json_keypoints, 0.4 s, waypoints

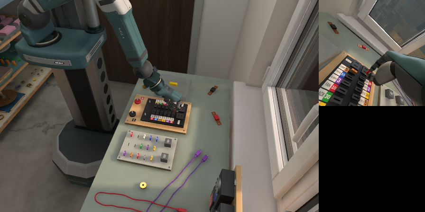R 118 566 777, 0 6 -100, 14 99 6, 0, tips 14 46 120, 16 63 126, 7 45 62. Base. Camera 801 658 1533, -66 -15 -73, -22 98 -1
{"arm": {"points": [118.3, 558.7, 896.8, 117.1, 556.4, 776.4, 119.9, 576.2, 777.7], "thumb": [14.0, 45.7, 119.8], "index": [15.9, 62.7, 126.2], "middle": [6.6, 45.1, 62.4]}, "base": [0.0, 0.0, 0.000]}

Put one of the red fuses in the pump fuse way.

{"arm": {"points": [118.3, 558.5, 896.2, 115.9, 547.9, 775.3, 121.0, 584.2, 777.6], "thumb": [61.9, 82.5, 94.0], "index": [22.2, 136.1, 103.9], "middle": [3.7, 109.5, 120.0]}, "base": [0.1, 0.0, 0.000]}
